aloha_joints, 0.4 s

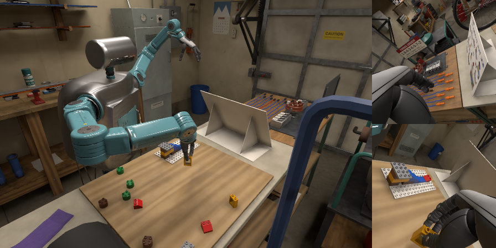R joints 107 52 -98 97 123 -63 -50, 485 -182 143, 1 0 -100, 4 100 0, 9, tips 15 35 124, 25 58 126, 5 60 125. L joints 40 108 12 99 109 -94 12, 347 478 408, 0 0 -100, -100 0 0, 96, tips 15 12 123, 21 -106 124, 4 -106 125. Torso joints 293. Base. Camera 638 -896 657, -20 87 -45, 97 22 1
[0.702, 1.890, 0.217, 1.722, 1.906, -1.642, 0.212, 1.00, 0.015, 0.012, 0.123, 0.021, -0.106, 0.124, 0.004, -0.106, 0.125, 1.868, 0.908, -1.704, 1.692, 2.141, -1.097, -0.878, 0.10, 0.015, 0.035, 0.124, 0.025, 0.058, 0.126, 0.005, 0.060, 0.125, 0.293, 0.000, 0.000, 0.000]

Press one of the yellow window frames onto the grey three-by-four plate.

[0.703, 1.889, 0.216, 1.722, 1.905, -1.642, 0.212, 1.00, 0.015, 0.012, 0.123, 0.021, -0.106, 0.124, 0.004, -0.106, 0.125, 1.840, 0.824, -1.644, 1.731, 2.202, -1.210, -1.031, 0.00, 0.021, 0.069, 0.107, 0.020, 0.038, 0.117, 0.005, 0.044, 0.117, 0.293, 0.000, 0.000, 0.000]
